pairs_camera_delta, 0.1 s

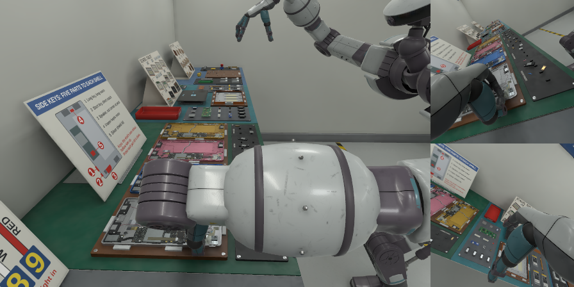R 182 -485 1291, 1 91 41, -100 -3 9, 119, tips 21 -14 152, 30 130 154, 6 130 155. L -33 210 593, 9 88 47, 9 46 -88, 0, tips 24 -48 133, 28 -66 136, 9 -55 79. Base. Camera 444, -1 -91 -41

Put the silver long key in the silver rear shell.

R: position x=+0 y=+0 z=+0 | L: position x=+0 y=+3 z=+1 grip=+1 thumb thumb_x=+1 thumb_y=-5 thumb_z=-3 index index_x=+1 index_y=+6 index_z=-3 middle middle_x=+0 middle_y=+0 middle_z=+0
